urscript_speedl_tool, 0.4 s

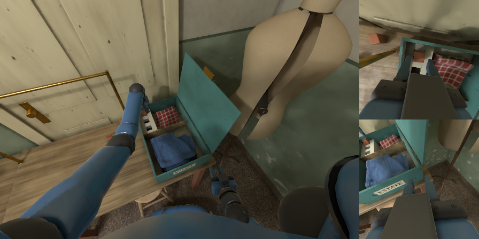R 170 674 217, -8 51 86, 99 0 10, 30. L -243 698 615, -11 96 25, 92 0 39, 43. Base. Head -6 53. Camera 829, 0 79 61, 100 0 0

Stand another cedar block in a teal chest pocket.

speedl(in_tool([0.000, 0.000, 0.000, 0.00, 0.00, 0.00]), a=5) # right
rq_move(175) # right
speedl(in_tool([-0.070, -0.017, -0.047, 0.01, -0.02, 0.00]), a=5) # left
rq_move(138) # left
set_base([0.000, 0.000, 0.000])
set_head([0.00, 0.00])
